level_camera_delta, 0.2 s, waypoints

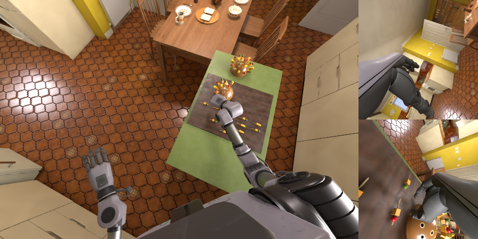R 261 762 373, 33 86 38, -79 4 61, 15, tips 15 25 124, 22 67 125, 5 43 74, -11 40 66, -27 38 59. L -355 580 -4, -63 61 49, -1 62 -78, 96, tips 15 12 123, 26 -105 124, 5 -106 125, -16 -106 122, -40 -102 103. Base. Camera 840, 0 95 31, 100 0 0

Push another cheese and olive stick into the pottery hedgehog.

R500502491496515512501t500500500i500500500m500500500r500500499l500500500 L500500500m500500500 B500500500
